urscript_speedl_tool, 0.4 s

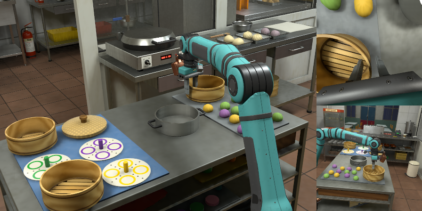R 124 674 1631, 0 100 0, -81 0 -59, 36. Base. Camera 736, -2 42 91, 100 4 0

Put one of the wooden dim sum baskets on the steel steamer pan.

speedl(in_tool([0.000, 0.000, 0.003, 0.00, 0.01, 0.00]), a=5)
rq_move(255)
set_base([0.000, 0.000, 0.000])
